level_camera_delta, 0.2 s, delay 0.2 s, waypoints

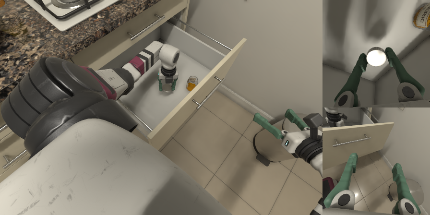R 350 442 189, -11 50 86, 99 0 13, 90. L 29 666 449, -3 100 -6, 100 3 8, 47. Camera 757, 0 90 45, 100 0 0

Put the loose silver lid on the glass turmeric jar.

R500500500 L527459511499469503487
